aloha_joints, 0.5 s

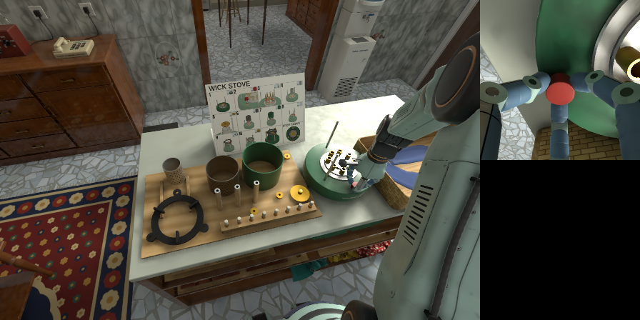R joints 37 32 106 7 37 2, 368 -295 902, -1 0 -100, 71 -70 -1, 23, tips 0 -19 147, 17 10 147, -17 9 147. Torso joints 287. Base. Head -12 50. Camera 47 193 1534, 63 -13 -77, -21 -98 0
[0.651, 0.551, 1.858, 0.114, 0.650, 0.041, 0.16, 0.000, -0.019, 0.147, 0.017, 0.010, 0.147, -0.017, 0.009, 0.147, 0.287, 0.000, 0.000, 0.000, -0.211, 0.872]

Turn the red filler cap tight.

[0.650, 0.550, 1.856, 0.117, 0.653, 0.082, 0.27, 0.000, -0.027, 0.147, 0.023, 0.013, 0.147, -0.024, 0.014, 0.146, 0.287, 0.000, 0.000, 0.000, -0.212, 0.871]
